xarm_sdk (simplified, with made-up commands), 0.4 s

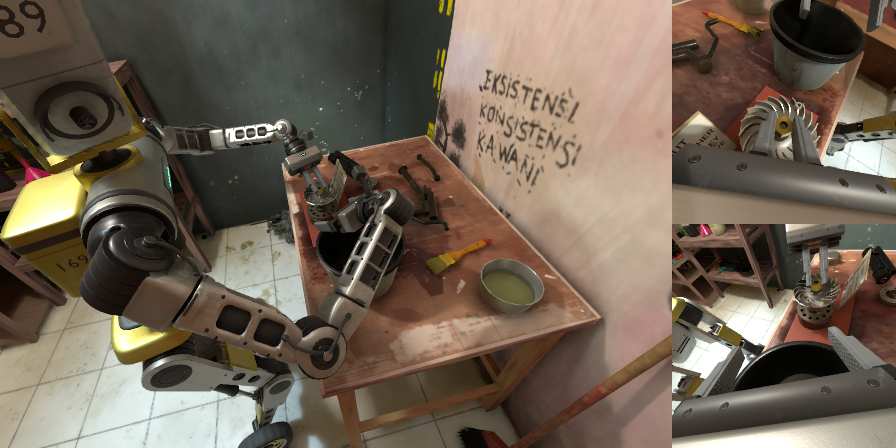R 427 -51 966, -26 79 -55, 95 31 0, 110. L 455 139 917, 13 -79 -60, -99 -16 0, 21. Base. Camera 212 -584 1474, 26 68 -69, 89 -44 -9
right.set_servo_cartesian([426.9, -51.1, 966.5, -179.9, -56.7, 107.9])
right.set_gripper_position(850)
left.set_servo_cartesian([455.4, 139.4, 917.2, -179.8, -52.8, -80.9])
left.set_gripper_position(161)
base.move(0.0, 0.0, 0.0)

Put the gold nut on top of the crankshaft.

left.set_servo_cartesian([455.6, 139.4, 914.4, -179.8, -52.8, -80.8])
left.set_gripper_position(3)
base.move(0.0, -0.1, 0.0)
